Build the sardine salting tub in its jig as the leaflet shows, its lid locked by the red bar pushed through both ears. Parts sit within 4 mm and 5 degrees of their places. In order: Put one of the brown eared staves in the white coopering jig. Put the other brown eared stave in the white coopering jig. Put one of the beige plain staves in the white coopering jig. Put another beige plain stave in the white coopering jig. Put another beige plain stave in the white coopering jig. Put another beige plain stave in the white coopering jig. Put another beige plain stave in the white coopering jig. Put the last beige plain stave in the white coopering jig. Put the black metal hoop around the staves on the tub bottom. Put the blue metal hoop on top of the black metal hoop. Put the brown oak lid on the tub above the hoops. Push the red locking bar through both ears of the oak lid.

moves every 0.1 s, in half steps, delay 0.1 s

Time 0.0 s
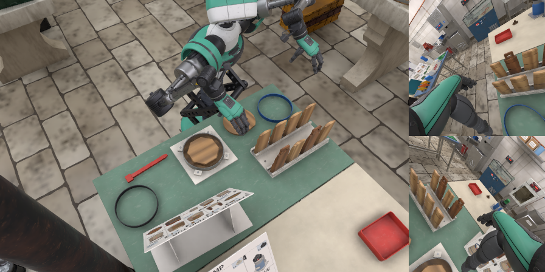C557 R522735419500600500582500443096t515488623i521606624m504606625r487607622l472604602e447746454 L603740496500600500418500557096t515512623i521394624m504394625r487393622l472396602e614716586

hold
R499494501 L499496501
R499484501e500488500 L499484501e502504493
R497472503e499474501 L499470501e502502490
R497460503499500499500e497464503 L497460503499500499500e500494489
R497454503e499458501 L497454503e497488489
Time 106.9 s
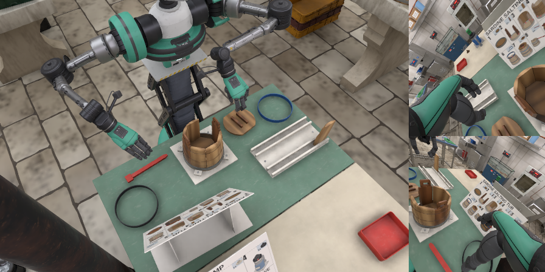C557 R430746403510599514583500445096t515488623i521606624m504606625r487607622l472604602e349714468 L529742447510599509447498585035t515478625i524428625m506428625r490460566l478461560e573693520

L629490496504500493500
L627506497506498492500
L627510497504498493500
L626514496504500493500
L627518497504500493500
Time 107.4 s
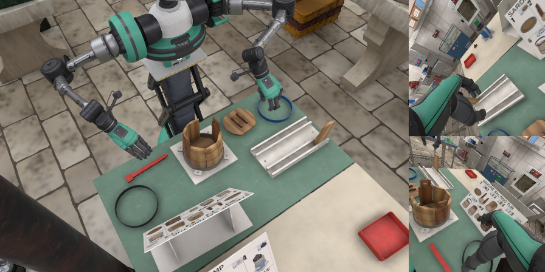C557 R430746403510599514583500445096t515488623i521606624m504606625r487607622l472604602e349714468 L562742446515598514446496584035t515478625i524428625m506428625r490460566l478461560e579694536

L626522496503500492500
L625526497503500492500e505508520
L622532497503500492500e503506511
L622536497504500493500
L620544496504500493500
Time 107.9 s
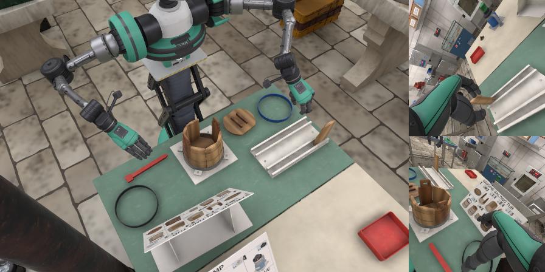C557 R430746403510599514583500445096t515488623i521606624m504606625r487607622l472604602e349714468 L594748445521596518446496584035t515478625i524428625m506428625r490460566l478461560e581696542

L618548496502500493500
L618550496502500493500
L612550495503500492500
L589550495503500492500
L561548497e492514469
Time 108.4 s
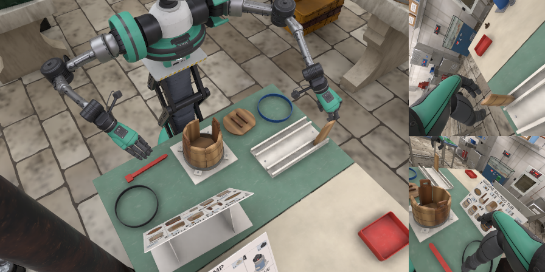C557 R430746403509599514583500445096t515488623i521606624m504606625r487607622l472604602e349714468 L624761444526594522446495584035t515478625i524428625m506428625r490460566l478461560e580702537

L530542496500500497500e493512479
L510532496
L497522497
hold
hold
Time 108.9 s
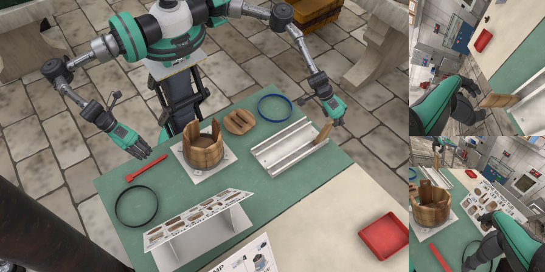C557 R430746403510599514583500445096t515488623i521606624m504606625r487607622l472604602e349714468 L630769444527594522446496584035t515478625i524428625m506428625r490460566l478461560e578705533

L500500500
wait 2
L499514499t500495500i500504500m500505500
L499532499501498499500
L499544499t500495500i500504500m500505500
L497546500t500495500i500504500m500505500
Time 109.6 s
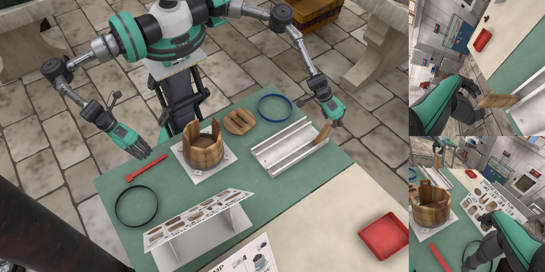C557 R430746403510599514583500445096t515488623i521606624m504606625r487607622l472604602e349714468 L630772443528593523446496584028t515475625i524431625m506432625r490460566l478461560e578707532

L501538501t500495500i500504500m500505500
L500528500t500495500i500504500m500505500
L500514500t500496500i500504500m500505500
Lt500495500i500504500m500505500
Lt500495500i500504500m500505500
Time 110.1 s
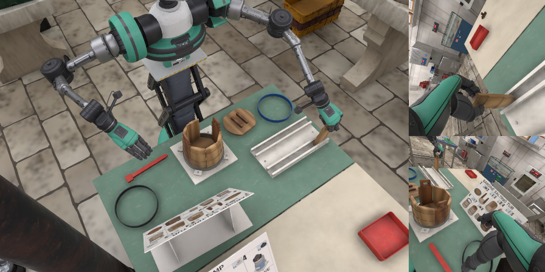C557 R430746403509599514583500445096t515488623i521606624m504606625r487607622l472604602e349714468 L630781443528593523445496584015t515468625i524437625m506439626r490460566l478461560e577711530

Lt500500499i500505500m500500499
Li500505500m500500499
Lt500494498i500501499m500504498
Lt501487497i499501498m500506498r500500498l501500498
Lt501483495i499503498m500507497r500500497
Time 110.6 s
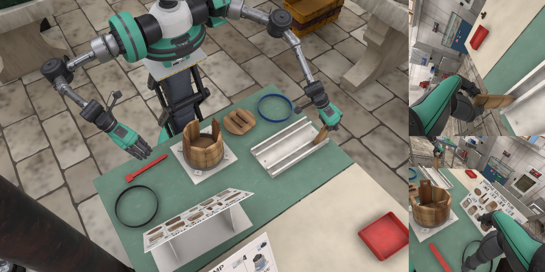C557 R430746403510599514583500445096t515488623i521606624m504606625r487607622l472604602e349714468 L630781443528593523445496584011t515468624i524442626m506441625r490460566l478461560e577711530

Li499505498m500507497r500500497l501499497
Lt501486496i499506498m499508497r500500497
L500496500m499508497r500500497l501500498
L500480500r500500497l500500498
L499460501
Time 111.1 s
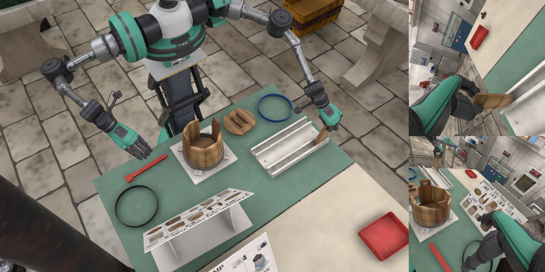C557 R430746403510599514583500445096t515488623i521606624m504606625r487607622l472604602e349714468 L630781443528593523445496584009t516465624i524440625m506441625r490460561l479460556e577711530

L490436504500502500500t500487496r500499497l500500498
L473422506500506500500e515460530
L440420516500514500500r500499498l500499498
L406430523500518500500
L383446528500520500500
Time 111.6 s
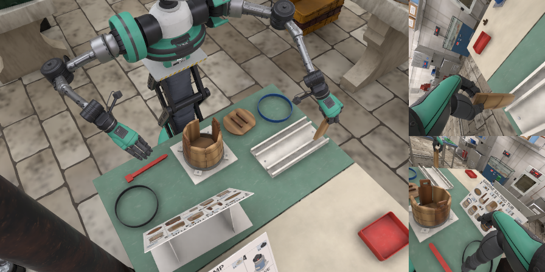C557 R430746403509599514583500445096t515488623i521606624m504606625r487607622l472604602e349714468 L624766445529593521449496586009t516465624i524440625m506442626r490459558l478460553e580703537

L375464528501522501500r500499499l500499498
L371480530503522503500
L371488527501520501500
L368496527501520501500r499499499e502492526
L366502525501522501500
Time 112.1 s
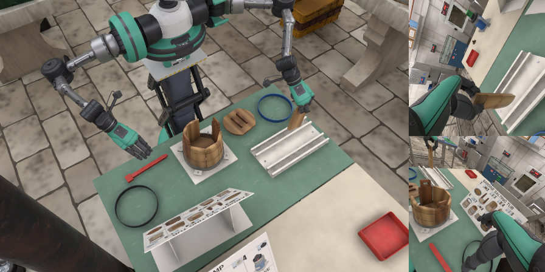C557 R430746403510599514583500445096t515488623i521606624m504606625r487607622l472604602e349714468 L590757453534593514468497595009t516465624i524440625m506442626r490458556l478458551e582700553

L366504525501522501500
L366506525501522501500
L366508525501522501500
L366510525501520501500e499502470
L368510524501520501500e495500455
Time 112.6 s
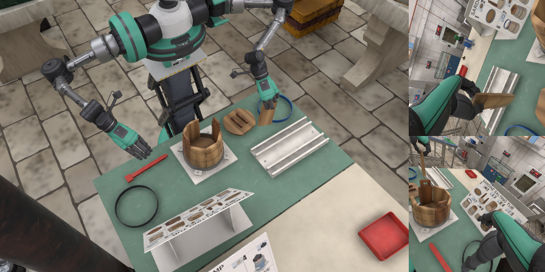C557 R430746403509599514583500445096t515488623i521606624m504606625r487607622l472604602e349714468 L560758458536593509485497599009t516465624i524440625m506442626r490458556l478458551e582701552

L368510521501522501500e493504443
L368514518501522501500t499487496m500509496r500499500e486512428
L368516513501520501500e479512412
L370520503501520501500e470514399
L373524494500522500500
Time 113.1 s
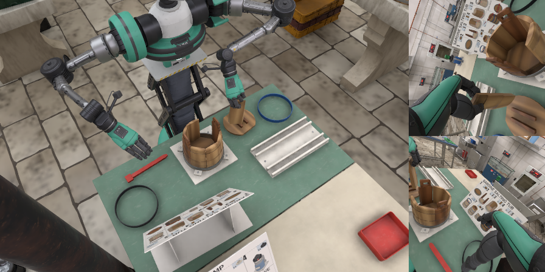C557 R430746403509599514583500445096t515488623i521606624m504606625r487607622l472604602e349714468 L526762463536593502503496600009t516465625i524440625m506442625r490457556l478458551e579702535

L390528483500520500500
L409528477500516500500
L434522477500512500500
L454518483500508500500e470510460
L471512489500506503500
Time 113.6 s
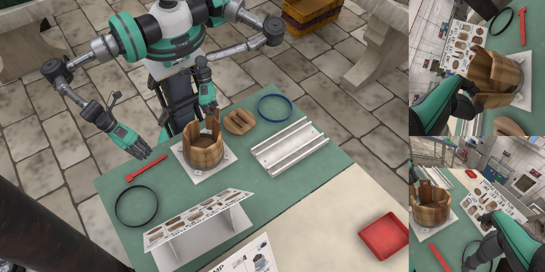C557 R430746403509599514583500445096t515488623i521606624m504606625r487607622l472604602e349714468 L500768459537593497518496598009t515465625i523440625m507442625r490457556l478458551e567709513

L482506493499504501500
L492502497
L496500498
hold
hold
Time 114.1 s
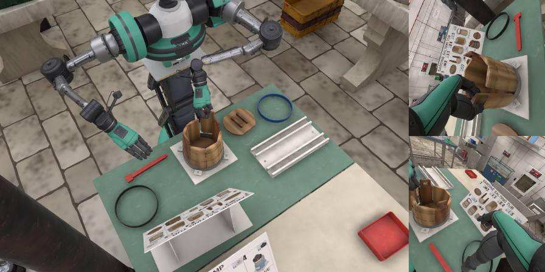C557 R430746403509599514583500445096t515488623i521606624m504606625r487607622l472604602e349714468 L496770457537593496521496598009t515465625i523440625m507442625r490457556l478458551e564710509

hold
L496500493501502499500
L492502486504504499500
L489504483506506497500i499505499m499509495
L492504483503504497500
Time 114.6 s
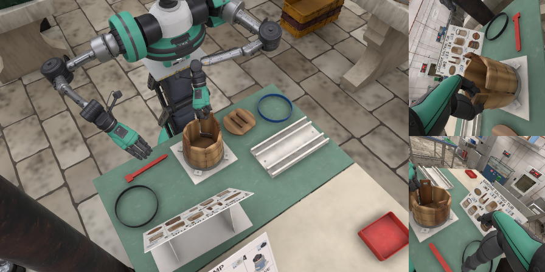C557 R430746403509599514583500445096t515488623i521606624m504606625r487607622l472604602e349714468 L495771456537593496522495597009t515465625i523440625m507442625r490457556l478458551e563710508

L495504486
L497504489
hold
L500500497
hold
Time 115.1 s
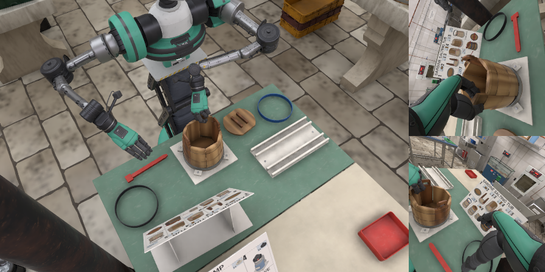C557 R430746403510599514583500445096t515488623i521606624m504606625r487607622l472604602e349714468 L494772453538592497524493597009t515465625i523441625m506442625r490457556l478458551e561710506

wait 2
L500500500
L499504499500502500500
L500508497
L499510499499502501500
L500510500
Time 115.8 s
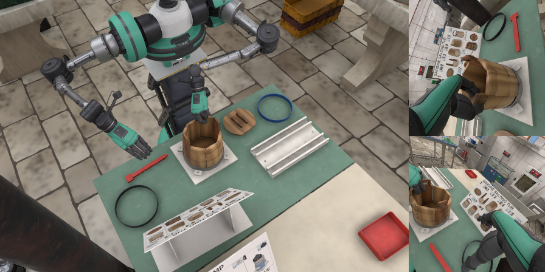C557 R430746403510599514583500445096t515488623i521606624m504606625r487607622l472604602e349714468 L493773452538592497525493597009t515465625i523441625m506442625r490457556l478458551e561710506

L501510501
L501508501500500500500
L500508500
L500510500
L500510500
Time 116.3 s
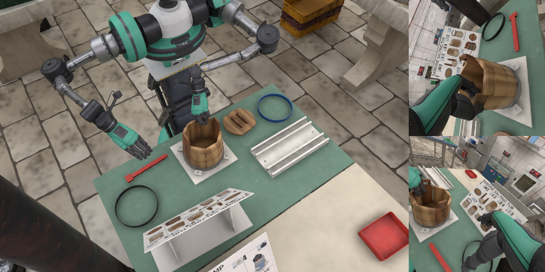C557 R430746403510599514583500445096t515488623i521606624m504606625r487607622l472604602e349714468 L493776452537593496525494597009t515465625i523441625m506442625r490457556l478458551e561712506

L500510500
L500510500
L499510501
L499510501
L500508500e497498497
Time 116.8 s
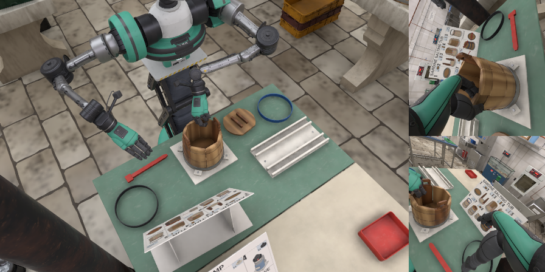C557 R430746403510599514583500445096t515488623i521606624m504606625r487607622l472604602e349714468 L493779452537593496525494597009t515465625i523441625m506442625r490457556l478458551e561714506

L500508500
L501508501
L500498500
L500498500
hold
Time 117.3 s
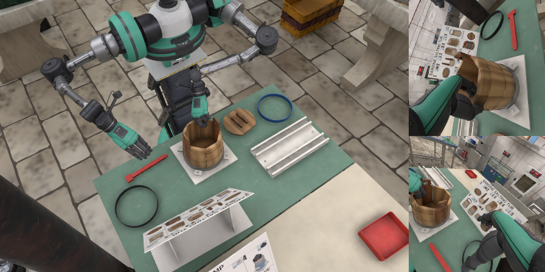C557 R430746403510599514583500445096t515488623i521606624m504606625r487607622l472604602e349714468 L493779452537593496525494597009t515466625i523441625m506442625r490457556l478458551e561713506

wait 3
Lt500487496i500504499
L501500501t500494498i500502499m500504498
Lt500501500i499500500m500499500
Li500499500
Lt500501500i500498500m500498500
Lt500502500i500497500m500498500
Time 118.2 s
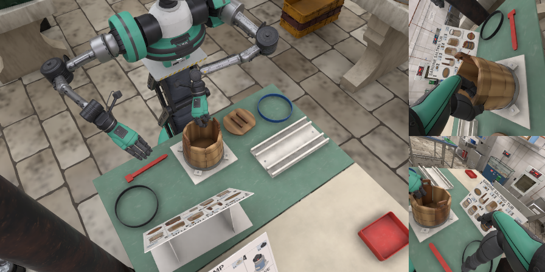C557 R430746403510599514583500445096t515488623i521606624m504606625r487607622l472604602e349714468 L493780452537593496525494597013t515468625i523439625m506441625r490457556l478458551e561713506

Lt500503500i500496500m500497500
Lt500509499i500491500m500491500r500500503l500501501
Lt500510499i500490500m500489500r500502506l501502505
Li500493500r500501504l501502504
Lt500503500r500502506l500500504
Ll500501504
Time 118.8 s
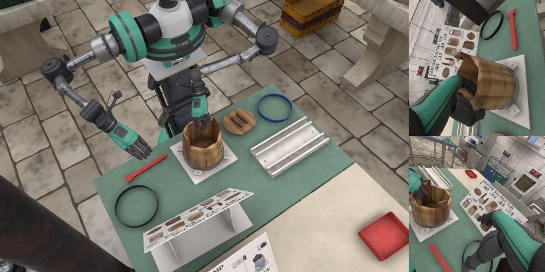C557 R430746403510599514583500445096t515488623i521606624m504606625r487607622l472604602e349714468 L493780452537593496525494597034t515478624i523428625m506429625r490458561l478460554e561713506

Ll501501504
L500492500r500500502
L500480500r500500501
L500464500l500500501
L500452500
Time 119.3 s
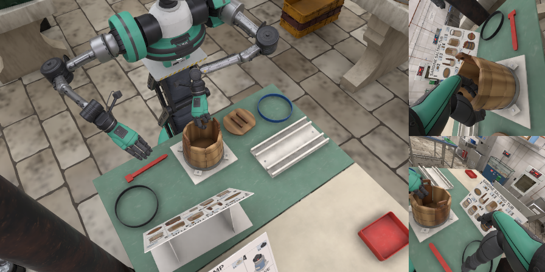C557 R430746403510599514583500445096t515488623i521606624m504606625r487607622l472604602e349714468 L493778452537593496525494597035t515478624i523428625m506428625r490459566l479461559e561713506

L500438500
L500426500e504462499
L500424500e504458499
L500430500
L500448500
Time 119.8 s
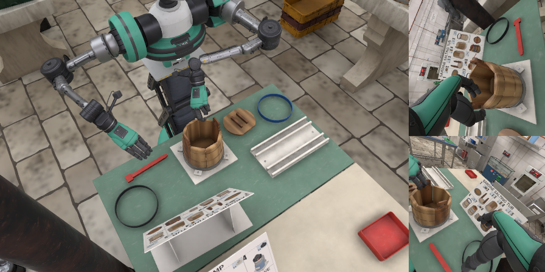C557 R430746403510599514583500445096t515488623i521606624m504606625r487607622l472604602e349714468 L493762452537593496526494597035t515478624i523428625m506428625r490459566l478461560e562705506

L500464500
L500482500
L500492500
hold
hold
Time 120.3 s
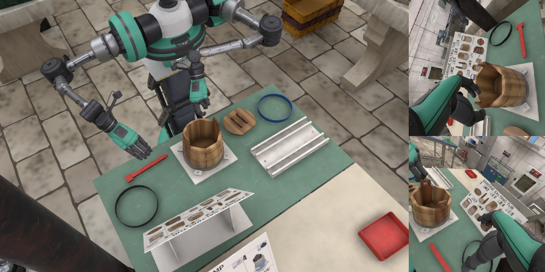C557 R430746403510599514583500445096t515488623i521606624m504606625r487607622l472604602e349714468 L493754452537593496525494597035t515478624i523428625m506428625r490459566l478461560e563701506

hold
B499498499
B497494498
B495489496
B493483494
B490478491
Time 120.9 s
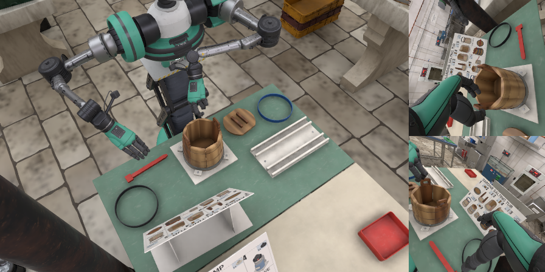C557 R426746403509599514583500444096t515488623i521606624m504606625r487607622l472604602e346714469 L490754452537593496526494596035t515478624i523428625m506428625r490459566l478461560e560701505

B487472490
B485468488
B483464487
B482462485
B481460484
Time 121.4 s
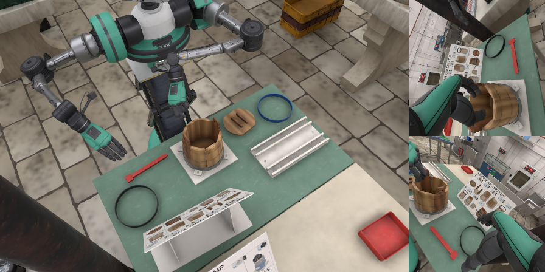C557 R404746402510599514581500441096t515488623i521606624m504606625r487607622l472604602e328714471 L469754449537593494530494595035t515478624i523428625m506428625r490459566l478461560e543701500

B480458484
B480457484
B480458484
B481460484
B482461486
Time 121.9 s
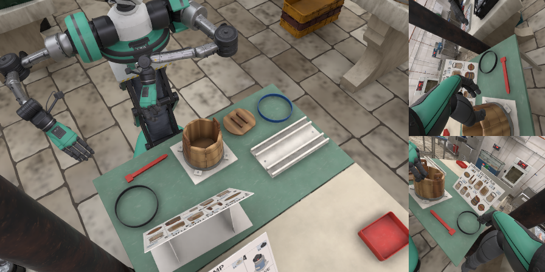C557 R369746404511598513577500436096t515488623i521606624m504606625r487607622l472604602e297714478 L438754446537593492536494593035t515478624i523428625m506428625r490459566l478461560e513701492

B484464487
B485468488
B487473489
B489477491
B492483494
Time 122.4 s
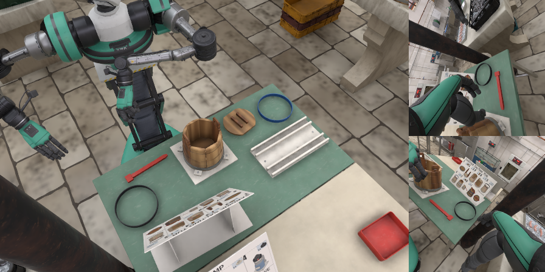C557 R347746406512598513574500433096t515488623i521606624m504606625r487607622l472604602e278714483 L417754445537593491540494591035t515478624i523428625m506428625r490459566l478461560e494701488

B495489496
B498495498
hold
hold
hold
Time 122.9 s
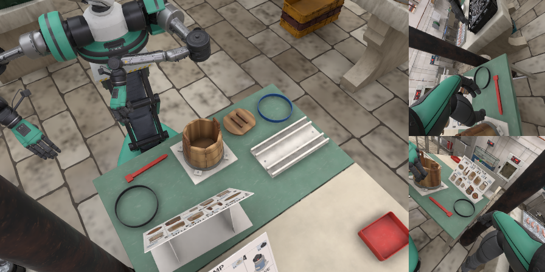C557 R343746406512599513574500432096t515488623i521606624m504606625r487607622l472604602e274714484 L414754445536593490541494591035t515478624i523428625m506428625r490459566l478461560e491701487

hold
hold
Lt500501500i500499500
Lt500506501i499492502m500507497
Lt500517502i497481502m499521482
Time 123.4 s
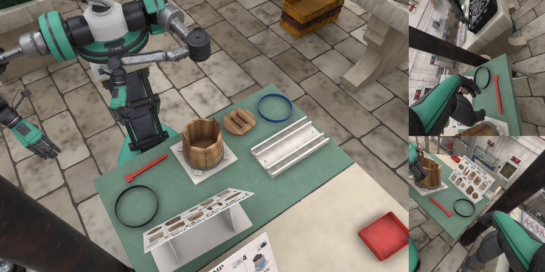C557 R343746406512599513574500432096t515488623i521606624m504606625r487607622l472604602e274714484 L414754445536593490541494591036t515479624i523427625m506428625r490459566l478461560e491701487

Lt501525500i496473499m499528462
Lt501525498i495476497m500518461
Lt500518497i494486497m501506471
Li496494498
Lm501501494
